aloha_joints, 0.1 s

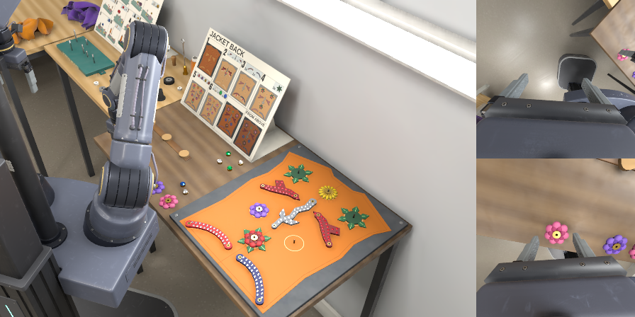R joints -25 46 5 112 -36 38 78, 374 -19 38, 0 0 -100, -30 -95 0, 68. L joints -22 -4 -23 110 -23 75 5, 340 301 259, 0 0 -100, 0 -100 0, 110. Torso joints 501. Base. Camera -644 -695 1086, 71 21 -68, 29 -96 0
[-0.385, -0.069, -0.410, 1.916, -0.394, 1.301, 0.085, 1.00, -0.430, 0.799, 0.096, 1.961, -0.635, 0.664, 1.370, 0.62, 0.501, 0.000, 0.000, 0.000]

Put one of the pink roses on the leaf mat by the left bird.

[-0.385, -0.068, -0.410, 1.916, -0.393, 1.301, 0.084, 1.00, -0.429, 0.799, 0.096, 1.962, -0.635, 0.661, 1.368, 0.62, 0.501, 0.000, 0.000, 0.000]
